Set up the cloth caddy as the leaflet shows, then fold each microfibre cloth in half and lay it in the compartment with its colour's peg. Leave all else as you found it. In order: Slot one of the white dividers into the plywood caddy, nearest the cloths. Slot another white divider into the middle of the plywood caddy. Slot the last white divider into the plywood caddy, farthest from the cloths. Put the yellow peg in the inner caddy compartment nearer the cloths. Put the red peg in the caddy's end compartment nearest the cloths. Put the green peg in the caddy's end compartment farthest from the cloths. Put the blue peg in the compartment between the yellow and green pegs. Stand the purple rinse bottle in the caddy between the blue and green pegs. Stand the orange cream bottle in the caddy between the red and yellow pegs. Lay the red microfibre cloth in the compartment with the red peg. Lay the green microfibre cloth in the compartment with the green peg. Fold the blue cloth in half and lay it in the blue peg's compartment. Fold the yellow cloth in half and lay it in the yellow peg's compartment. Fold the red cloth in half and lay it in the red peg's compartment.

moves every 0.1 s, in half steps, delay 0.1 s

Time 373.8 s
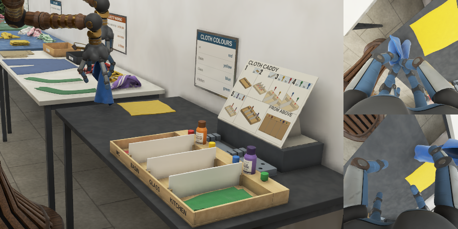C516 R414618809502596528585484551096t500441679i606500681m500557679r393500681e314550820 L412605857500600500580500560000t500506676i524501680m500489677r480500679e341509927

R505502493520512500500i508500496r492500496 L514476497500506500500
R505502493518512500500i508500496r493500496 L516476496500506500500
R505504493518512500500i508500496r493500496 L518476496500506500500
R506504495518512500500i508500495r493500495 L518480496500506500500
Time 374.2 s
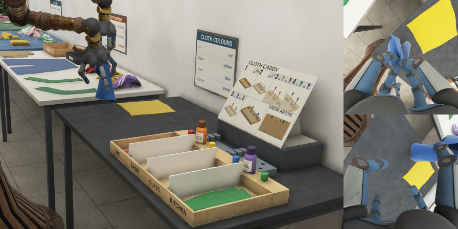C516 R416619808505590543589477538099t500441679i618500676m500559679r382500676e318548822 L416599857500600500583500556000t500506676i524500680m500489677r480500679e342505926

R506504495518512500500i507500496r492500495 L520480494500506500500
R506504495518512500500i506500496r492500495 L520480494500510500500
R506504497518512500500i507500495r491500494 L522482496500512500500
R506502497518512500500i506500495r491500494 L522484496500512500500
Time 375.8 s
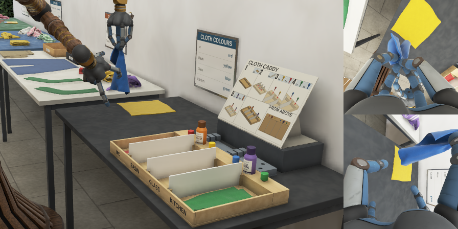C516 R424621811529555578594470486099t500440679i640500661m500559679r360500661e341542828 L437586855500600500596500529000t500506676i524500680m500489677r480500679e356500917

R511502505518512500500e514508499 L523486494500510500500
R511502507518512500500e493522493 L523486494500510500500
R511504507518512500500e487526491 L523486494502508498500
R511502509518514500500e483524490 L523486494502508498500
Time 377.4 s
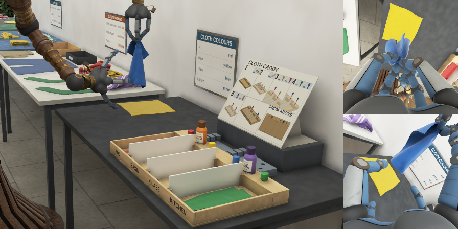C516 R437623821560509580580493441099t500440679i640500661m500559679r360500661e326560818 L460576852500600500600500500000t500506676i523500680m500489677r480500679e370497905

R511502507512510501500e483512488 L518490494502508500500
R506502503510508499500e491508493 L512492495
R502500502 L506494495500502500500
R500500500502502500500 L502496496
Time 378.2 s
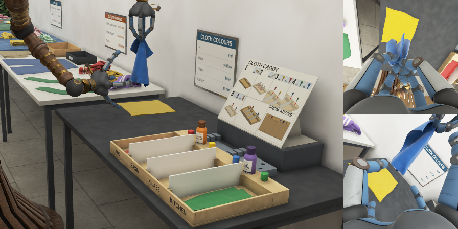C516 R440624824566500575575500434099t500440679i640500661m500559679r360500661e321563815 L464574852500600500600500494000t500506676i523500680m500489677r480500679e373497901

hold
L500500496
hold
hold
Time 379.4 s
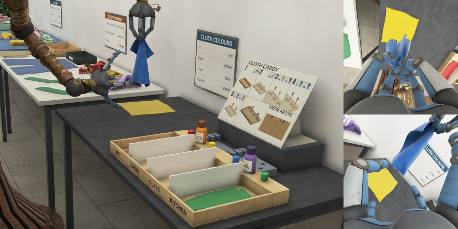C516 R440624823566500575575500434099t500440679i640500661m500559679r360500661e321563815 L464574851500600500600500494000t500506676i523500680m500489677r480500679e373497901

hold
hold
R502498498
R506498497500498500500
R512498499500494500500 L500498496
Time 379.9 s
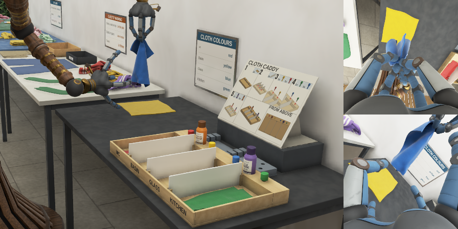C516 R440624824566500575575500434099t500440679i640500661m500559679r360500661e321563815 L464574851500600500600500494000t500506676i523500680m500489677r480500679e373497901

R516498498502490500500
R522500498502488500500
R524500500500488500500
R526498501500488500500
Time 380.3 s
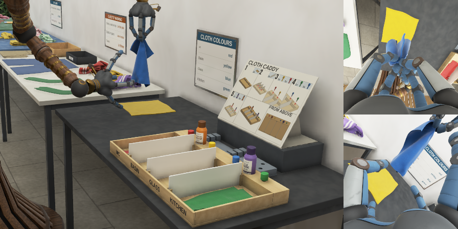C516 R444624824561500579579500439099t500440679i640500661m500559679r360500661e325568813 L464574851500600500600500494000t500506676i523500680m500489677r480500679e373497901

R526498499500488500500
R524498500500488500500
R524498500500488500500
R526498499500488500500
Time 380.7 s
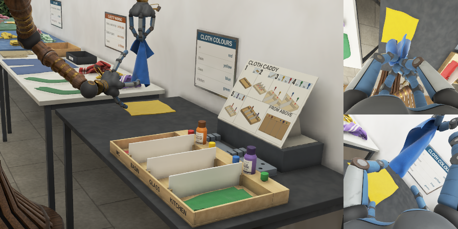C516 R450624825553500585585500447099t500440679i640500661m500559679r360500661e331575809 L464574851500600500600500494000t500506676i523500680m500489677r480500679e373497901

R524498502500488500500
R524498504500488500500
R523500508500486500500
R519498510
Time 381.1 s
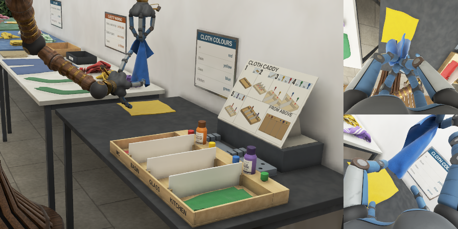C516 R455624826545500589589500455099t500440679i640500661m500559679r360500661e338581805 L464574851500600500600500494000t500506676i523500680m500489677r480500679e373497901

R515498515
R514498517500500500500
R512498519
R510498519
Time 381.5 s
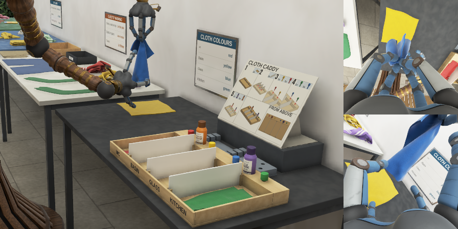C516 R459624830541500591591500459099t500440679i640500661m500559679r360500661e342583804 L464574851500600500600500494000t500506676i523500680m500489677r480500679e373497901

R510498521
R510498521
R510498521
R508498519
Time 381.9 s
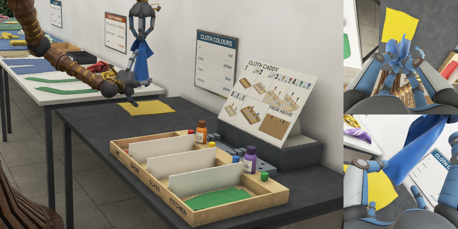C516 R462624835541500591591500459099t500440679i640500661m500559679r360500661e344582805 L464574851500600500600500494000t500506676i523500680m500489677r480500679e373497901

R508498519
R508498519
R508498515
R505498508
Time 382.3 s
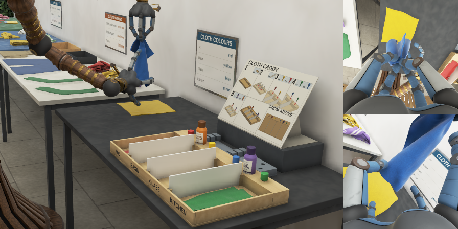C516 R464624840541500591591500459099t500440679i640500661m500559679r360500661e345581806 L464574851500600500600500494000t500506676i523500680m500489677r480500679e373497901

R500498504
hold
hold
R500498498
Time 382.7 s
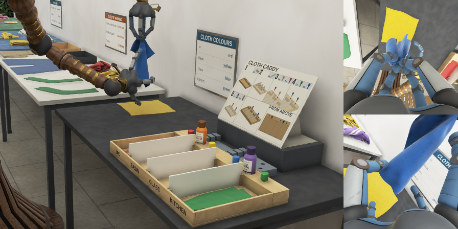C516 R465624842541500591591500459099t500440679i640500661m500559679r360500661e345580806 L464574851500600500600500494000t500506676i523500680m500489677r480500679e373497901

hold
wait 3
R495498492
R493498487
R494500484
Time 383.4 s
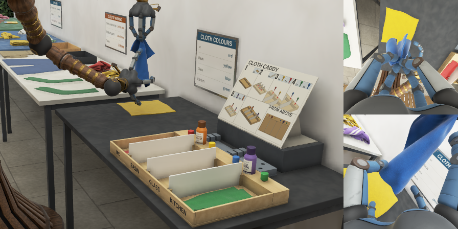C516 R465624842541500591591500459099t500440679i640500661m500559679r360500661e345580806 L464574851500600500600500494000t500506676i523500680m500489677r480500679e373497901

R494500484
hold
hold
hold
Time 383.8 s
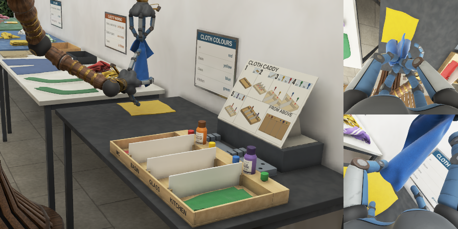C516 R464624839541500591591500459099t500440679i640500661m500559679r360500661e344581805 L464574851500600500600500494000t500506676i523500680m500489677r480500679e373497901

hold
hold
Rt500513500m500493501
Rt500510502m500495502
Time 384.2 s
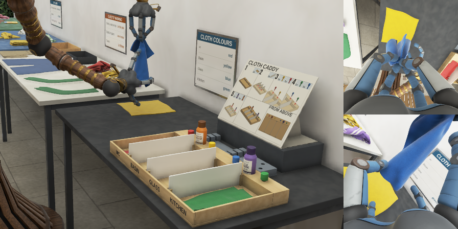C516 R464624839541500591591500459099t500441679i640500661m500559679r360500661e344581805 L464574851500600500600500494000t500506676i523500680m500489677r480500679e373497901

Rt500510502m500495502
Rt500511501m500494502
Rt500514499m500493501
Rt500515498m500492500
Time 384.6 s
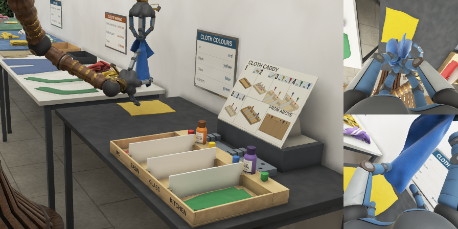C516 R464624839541500591591500459077t500456681i640500661m500553681r360500661e344581805 L464574851500600500600500494000t500506676i523500680m500489677r480500679e373497901

Rt500509498m500490499
Rm500490499
Rm500490499
Rm500490498
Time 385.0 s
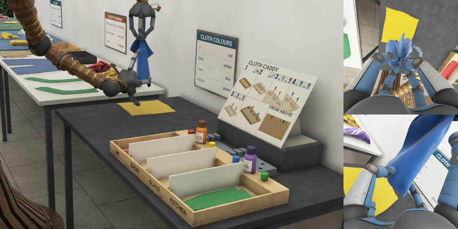C516 R464624839541500591591500459056t500467679i640500661m500543681r360500661e344581805 L464574851500600500600500494000t500506676i523500680m500489677r480500679e373497901

Rm500492498
hold
hold
hold
hold
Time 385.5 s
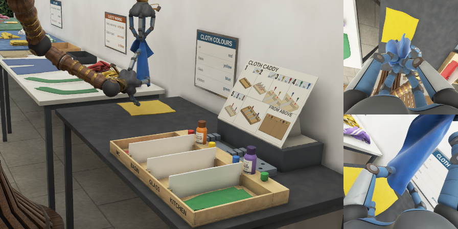C516 R464624839541500591591500459046t500468679i640500661m500533679r360500661e344581805 L464574851500600500600500494000t500506676i523500680m500489677r480500679e373497901

hold
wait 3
Rt500508501m500494500
Rt500510500
Rt500510499
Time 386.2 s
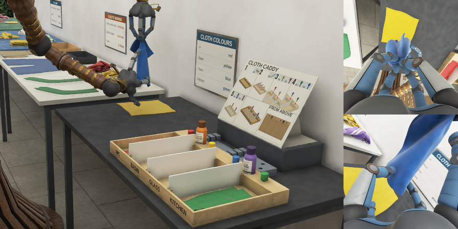C516 R464624839541500591591500459045t500468679i640500661m500533679r360500661e344581805 L464574851500600500600500494000t500506676i523500680m500489677r480500679e373497901

Rt500510499m500494500
Rt500510499m500494500
Rt500510498m500494500
Rt500512496m500493499
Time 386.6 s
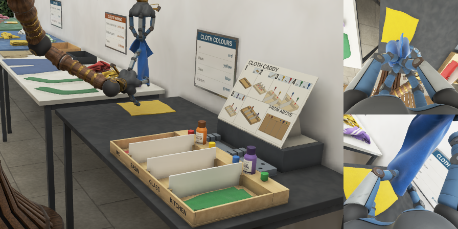C516 R464624839541500591591500459026t500480679i640500661m500526679r360500661e344581805 L464574851500600500600500494000t500506676i523500680m500489677r480500679e373497901

Rt500514495m500492498
Rt500513494m500491497
Rt500510495m500491496
Rm500491496
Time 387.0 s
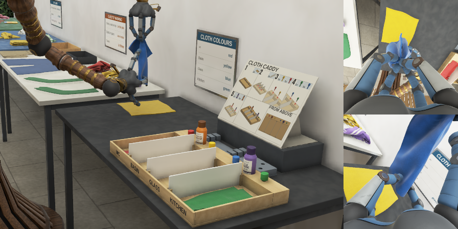C516 R464624839541500591591500459000t500497674i640500661m500517678r360500661e344581805 L464574851500600500600500494000t500506676i523500680m500489677r480500679e373497901

Rm500490496
hold
Rm500490495
Rm500489494
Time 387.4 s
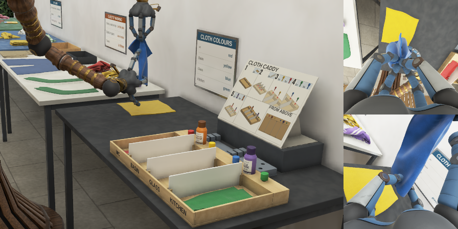C516 R464624839541500591591500459000t500497674i640500661m500516678r360500661e344581805 L464574851500600500600500494000t500506676i523500680m500489677r480500679e373497901

hold
hold
hold
hold
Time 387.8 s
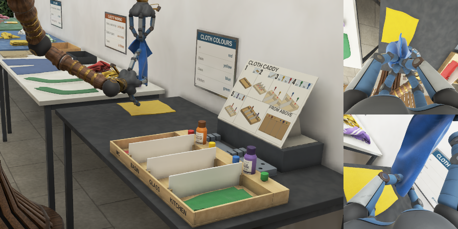C516 R464624839541500591591500459000t500497674i640500661m500516678r360500661e344581805 L464574851500600500600500494000t500506676i523500680m500489677r480500679e373497901

hold
R496498496 L498498496
R493498493498500498500 L496500496
R489496489492500499500 L492502499
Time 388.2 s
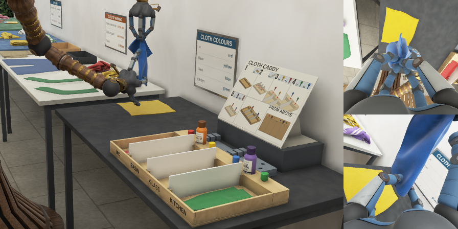C516 R464624839541500591591500459000t500497674i640500661m500516678r360500661e344581805 L464574851500600500600500494000t500506676i523500680m500489677r480500679e373497901

R483496488488500499500 L490504499
R477496486486500497500 L488506499500498500500
R474496482482500496500 L486508499
R470494481478500496500 L484508502500498500500
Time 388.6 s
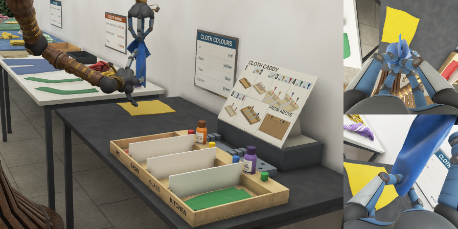C516 R460624837542508591591496459000t500497674i640500661m500516678r360500661e339581806 L463575851500600500600500495000t500506676i523500680m500489677r480500679e372498903

R468494479476498498500 L482510502
R468494479476498498500 L482510502500498500500
R468492479476498496500e468492501 L484510502
R468492479476498496500 L484510502500498500500
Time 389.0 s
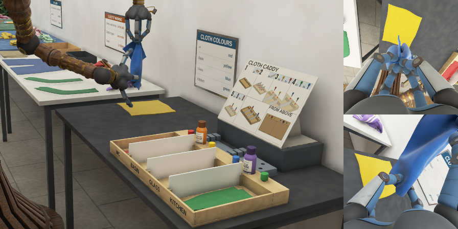C516 R453623833541523588591486461000t500497674i640500661m500516678r360500661e330580805 L459578852500600500600500496000t500506676i523500680m500489677r480500679e370499905

R470490481478496498500 L484512500500496500500
R470488483478496498500 L484510500
R470488483476496498500 L482510500500498500500e491502509
R470488485476494498500 L482510500e491502509
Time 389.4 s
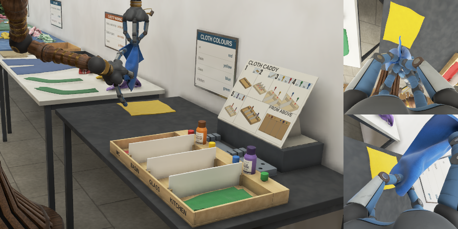C516 R446622829540539583591477467000t500497674i640500661m500516678r360500661e321578804 L456580853500600500600500498000t500506676i523500680m500489677r480500679e367500908

R470488485476494498500 L482510500500498500500e493504507
R470490485476494498500 L484512500500498500500
R470488485476494500500 L484510502500498500500
R470486485478492500500 L484510502500498500500
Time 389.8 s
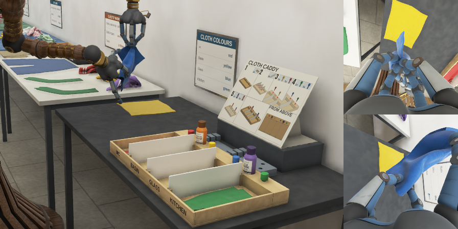C516 R440621826538552577592471474000t500497674i640500661m500516678r360500661e314578803 L452583854500600500600500500000t500506676i523500680m500489677r480500679e365500910

R470486485478492500500 L484512500500498500500
R472488485476492500500 L484510500500498500500
R471486489476492500500 L482510500500498500500
R471486489478490500500 L482510502500496500500
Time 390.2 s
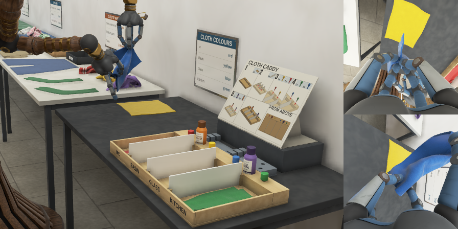C516 R433618822533567567593467486000t500497674i640500661m499516678r360500661e309578800 L449586855500600500600500502000t500506676i523500680m500489677r480500679e363502912

R473486491478490502500 L482510502
R475484490478490502500 L484510500
R473484491478490502500 L484510500500498500500
R473484491478494506500 L484510500
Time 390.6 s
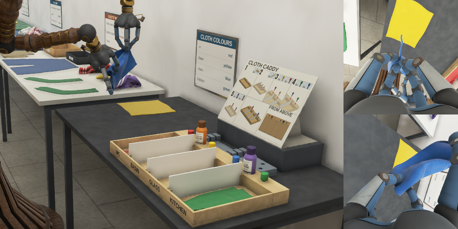C516 R427615820528578556594466499000t500497674i640500661m499516678r360500661e306579798 L445589856500600499600500503000t500506676i523500680m500489677r480500679e360503914

R475482492479496508500e505488510 L484510502500498500500
R475482494481498508500e503468526 L484510502
R475482494481500510500e500448542 L484512500500498500500
R476482496481502510500e499438548 L482512500502496500500
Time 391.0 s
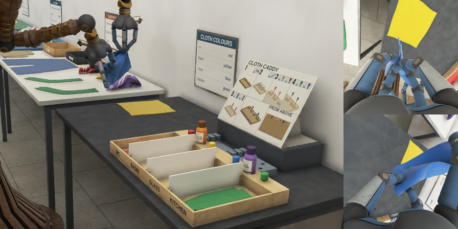C516 R421612818523587544596471508000t500497674i640500661m499516678r360500661e304575800 L442591857500600499600500505000t500506676i523500680m500489677r480500679e358504916

R478480498481502510500e499434548 L482510502
R478480498481500512500e500434546 L482510500500498500500
R478480498481500512500e500434540 L484510500
R478482500481502510500e499450528 L484510502500498502500
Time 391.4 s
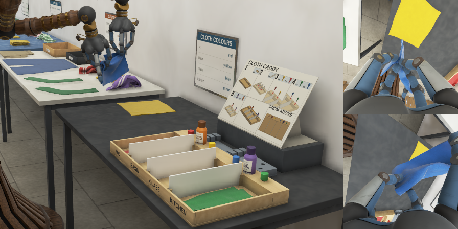C516 R416608818516594530598481510000t500497674i640500661m499516678r360500661e303561809 L438594857501600500600500507000t500506676i523500680m500489677r480500679e355506918

R478482500481502510500e500468518 L484510500
R478480502481502510500e502458522 L484510500500498500500
R480480502483500510500e503442528 L484510500500496500500
R482482504483500510500e504452524 L484510502
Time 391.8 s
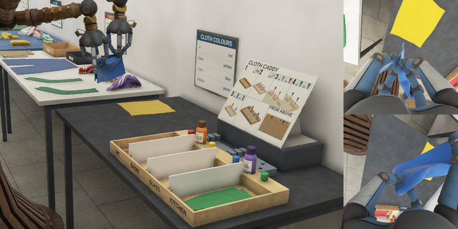C516 R411604818508598516599490511000t500497674i640500661m499516678r360500661e302551814 L434597858500600500600500509000t500506676i523500680m500489677r480500679e353507920

R484484504485502508500 L486508499
R488486501487502507500e507476513 L488506499500498500500
R490488499488500505500e507472513 L490504499
R492492501494500505500e505480510 L494502499
